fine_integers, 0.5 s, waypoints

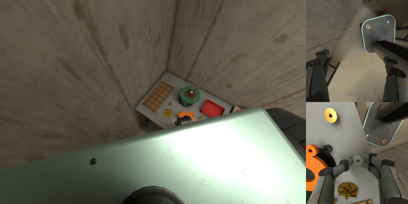R 216 -231 39, 0 0 -100, -36 93 0, 15, tips 0 -16 144, 12 16 146, -12 17 146. L 69 276 53, 0 0 -100, -27 -96 0, 126, tips 0 75 146, 12 -74 147, -12 -74 147. Base. Camera 109 -13 867, 43 -10 -90, -23 -97 0
21574,-23067,3892,-5790,30878,-23,1549,0,-1612,14431,1152,1636,14577,-1151,1659,14615,6876,27561,5323,-31117,4257,-14,12610,0,7497,14555,1152,-7362,14675,-1152,-7388,14679,0,0,0

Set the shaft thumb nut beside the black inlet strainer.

21194,-22731,1884,-5473,30912,-43,52,0,818,13257,1151,-362,13680,-1152,-442,13714,6892,27542,5329,-31106,4258,8,12610,0,7516,14544,1151,-7410,14652,-1152,-7399,14671,0,0,4
